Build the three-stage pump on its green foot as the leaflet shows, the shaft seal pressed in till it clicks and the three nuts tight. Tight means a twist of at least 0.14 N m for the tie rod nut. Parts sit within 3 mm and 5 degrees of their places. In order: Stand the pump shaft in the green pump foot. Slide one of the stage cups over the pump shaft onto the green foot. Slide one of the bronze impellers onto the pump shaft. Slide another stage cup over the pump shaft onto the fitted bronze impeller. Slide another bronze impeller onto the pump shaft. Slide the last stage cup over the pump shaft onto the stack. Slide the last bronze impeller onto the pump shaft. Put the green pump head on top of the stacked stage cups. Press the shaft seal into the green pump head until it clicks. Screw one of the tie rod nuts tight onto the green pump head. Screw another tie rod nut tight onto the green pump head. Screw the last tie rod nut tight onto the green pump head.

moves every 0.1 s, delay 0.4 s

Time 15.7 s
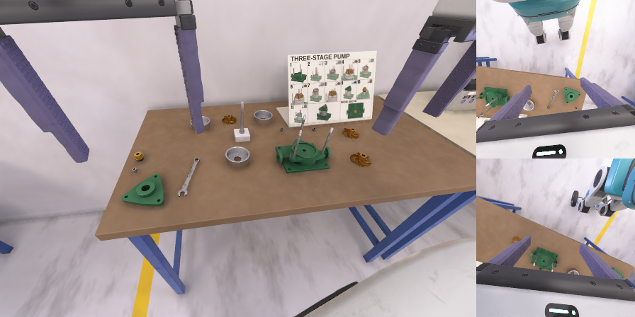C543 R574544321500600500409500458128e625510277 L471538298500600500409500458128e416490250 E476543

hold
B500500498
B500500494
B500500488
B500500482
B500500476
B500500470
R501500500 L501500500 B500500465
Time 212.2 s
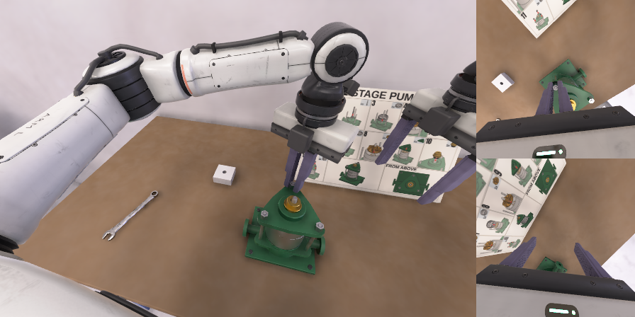C543 R588578316500600500522500402100e612508245 L531584317500600500556500417012e458530321 E521543

hold
hold
hold
hold
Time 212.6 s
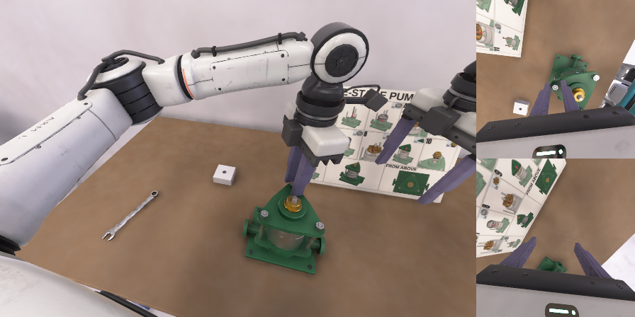C543 R588578316500600500522500402100e612508245 L531584316500600500517500401022e458531321 E521543

L500500500500476500500e499496500
L500500500500452500500
L500500500500444500500
L500500500500444500500e498497500
L500500500500444500500
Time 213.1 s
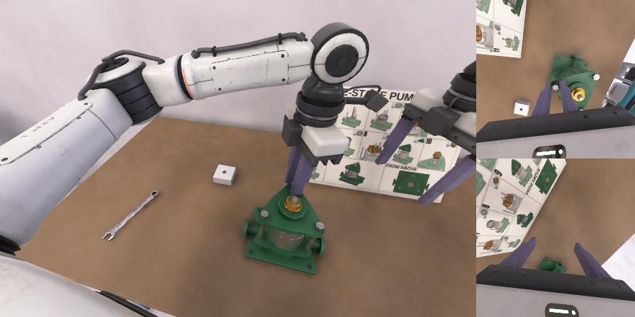C543 R588578316499600500522500402100e612508245 L531584316500600500531500405022e458531321 E521543

L499500500500444500500
L500500500500444500500e498496500
L500500501500444500500
L500500500500444500500
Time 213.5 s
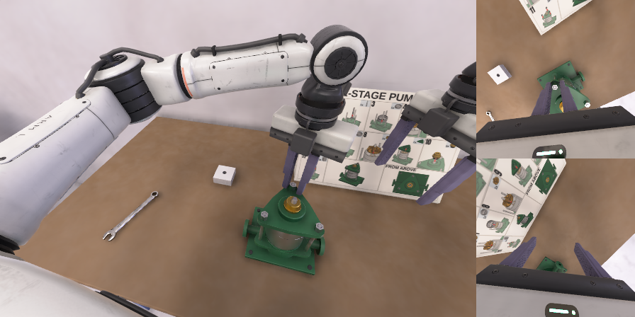C543 R588578316500600500522500402100e613508245 L531585316500600500592500462022e457530321 E521543

L500500500500444500500e500495499
L500500500500444500500
L500499500500444500500
L500500500499444500500e501494499
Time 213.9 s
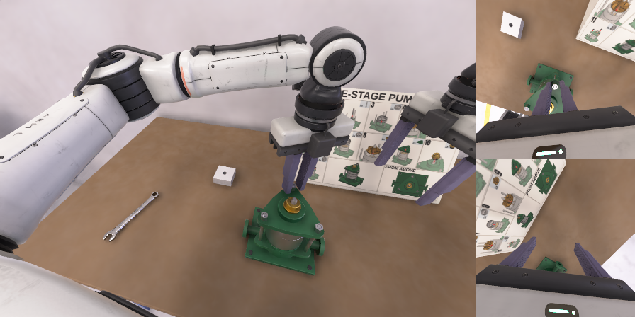C543 R588579316500600500522500402100e613508245 L531585316500600500589500546022e457530321 E521543

L500500500499444500500
L500500500500444500500
L500500500500444500500
L500500500500444500500e501494499
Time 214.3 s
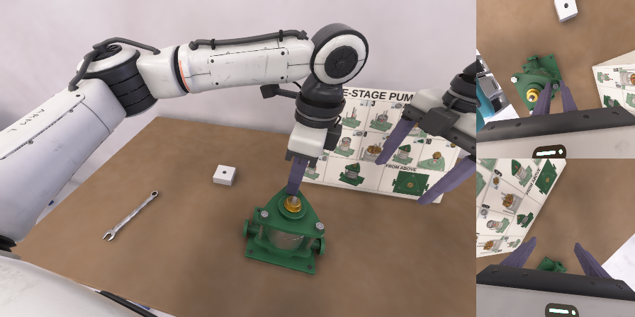C543 R588578316500600500522500402100e613508245 L531584316500600500523500597022e457526320 E521543

L500500500499444500500
L500500500499444500500
L499500500500443500500
L500500500500444500500e500493499
